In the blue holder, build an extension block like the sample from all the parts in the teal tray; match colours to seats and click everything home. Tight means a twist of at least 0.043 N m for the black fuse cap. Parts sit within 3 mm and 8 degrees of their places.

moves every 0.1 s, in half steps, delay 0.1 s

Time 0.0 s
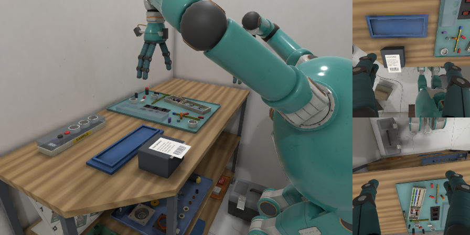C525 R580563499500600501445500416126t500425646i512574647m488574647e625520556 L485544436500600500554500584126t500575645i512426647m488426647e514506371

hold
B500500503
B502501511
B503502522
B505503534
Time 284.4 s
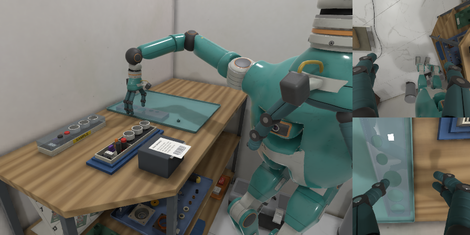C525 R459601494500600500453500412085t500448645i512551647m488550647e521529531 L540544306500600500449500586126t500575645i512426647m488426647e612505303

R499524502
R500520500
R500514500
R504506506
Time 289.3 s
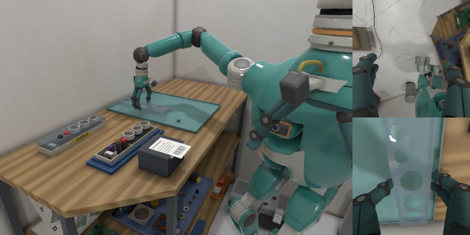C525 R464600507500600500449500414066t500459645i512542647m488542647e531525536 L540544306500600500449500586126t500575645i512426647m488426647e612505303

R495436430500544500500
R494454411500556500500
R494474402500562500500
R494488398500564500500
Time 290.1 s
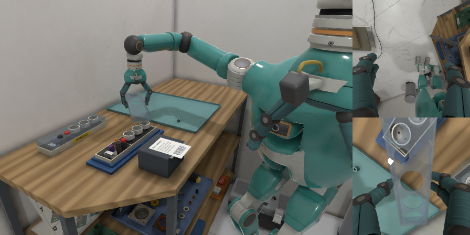C525 R462586470500600500402500478066t500459645i512542647m488542647e514531525 L540544306500600500449501586126t500575645i512426647m488426647e612505303

R493494395499566502500
R495494396499566502500
R496500399498564499500
R495506405498552499500
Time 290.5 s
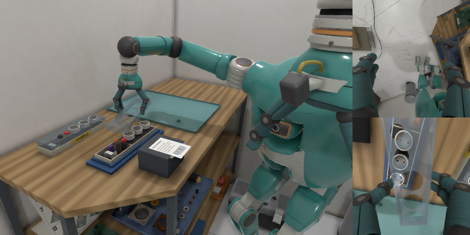C525 R461585447500600500404500527066t500459645i512542647m488542647e501535512 L540544306500600500449501586126t500575645i512426647m488426647e612505303

R495514417500536500500
R497532445499518502500
R499546475
R500546496
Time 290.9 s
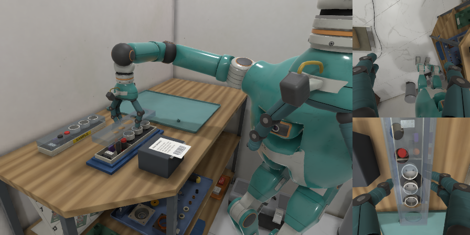C525 R460590432500600500412500548066t500459645i512542647m488542647e494538498 L540544306500600500449500586126t500575645i512426647m488426647e612505303

R502534501e501502503
R502518501500500500500
hold
hold
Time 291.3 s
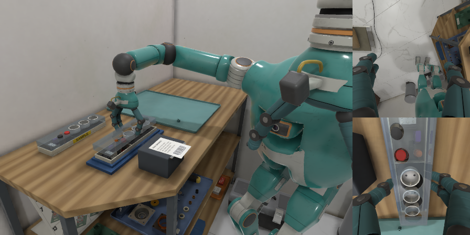C525 R460596432500600500412500548066t500459645i512542647m488542647e493540498 L540544306500600500449500586126t500575645i512426647m488426647e612505303

hold
R503506499
R505510498
R504510497
R501506498
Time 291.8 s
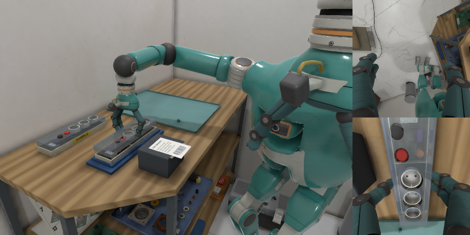C525 R461597432500600500412500548066t500459645i512542647m488542647e493540498 L540544306500600500449500586126t500575645i512426647m488426647e612505303

R500506500
R500506500
R500506500
R500504500
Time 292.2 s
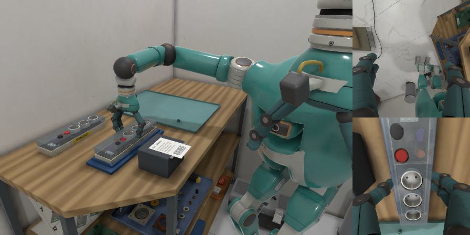C525 R461599431500600500412500548066t500459645i512542647m488542647e493541498 L540544306500600500449500586126t500575645i512426647m488426647e612505303

R500504500
R500504500
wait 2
Rt500512498i500490499m500490499
Rt500500501i500500501m500500501
Rt500499500i500502500m500502500
Rt500498500i500503500m500503500
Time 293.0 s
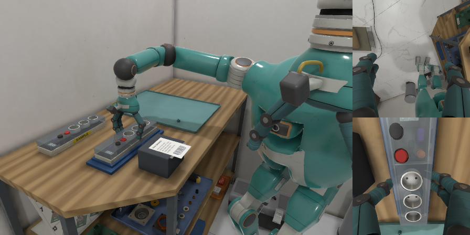C525 R461600431500600500412500548069t500457646i512544647m488544647e493541498 L540544306500600500449500586126t500575645i512426647m488426647e612505303

Rt500497500i500503500m500503500
Rt500498500i500502500m500502500
R500496500i500501500m500501500
R500488500t500498500i500499500
R500480500m500499500
R500478500
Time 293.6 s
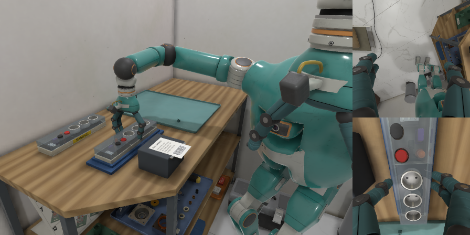C525 R461599431500600500412500548074t500455646i512546647m488546647e493541498 L540544306500600500449500586126t500575645i512426647m488426647e612505303

R504484509t500503500
R512490524t500510499i500494499m500494499
R516496526t500503500i500498500m500498500
R509498513t500511499i500490499m500490499
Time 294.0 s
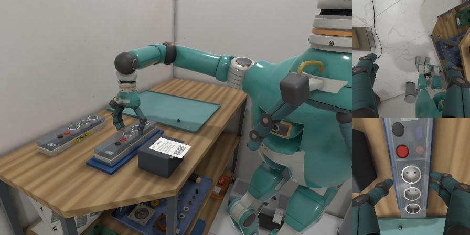C525 R462595434500600500412500548071t500457646i512544647m488545647e494539501 L540544306500600500449500586126t500575645i512426647m488426647e612505303

R503500504t500496500i500501500m500501500
hold
Rt500505500i500495500m500495500
Rt500505500i500495500m500494500
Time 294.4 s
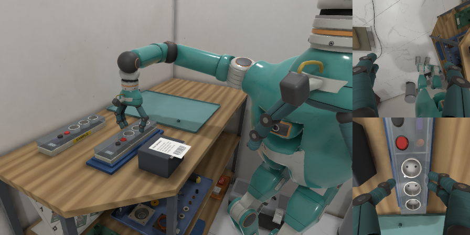C525 R463595436500600500412500548065t500459645i512541646m488541646e495539503 L540544306500600500449500586126t500575645i512426647m488426647e612505303

Ri500490500m500490500
Rt500505500i500495500m500495500
Ri500495500m500495500
Rt500506499
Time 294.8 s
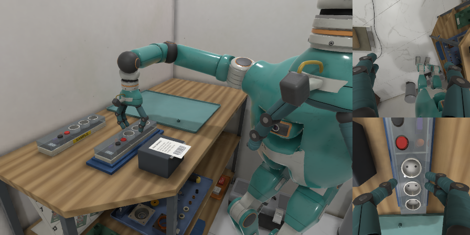C525 R463595436500600500412500548052t500464645i512534647m488533647e495539503 L540544306500600500449500586126t500575645i512426647m488426647e612505303

Rt500502500m500498500
Rt500507499i500494499m500494499
R500504500t500499501i500499500m500499500
R500512500m500501500
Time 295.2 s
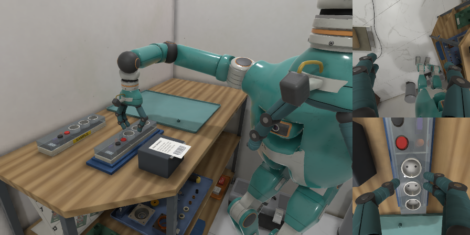C525 R463595436500600500412500548044t500470645i512531646m488530646e495539503 L540544306500600500449500586126t500575645i512426647m488426647e612505303

R500516500
R500522500i500502500
R500528500t500496501i500503501m500503501
R500534500
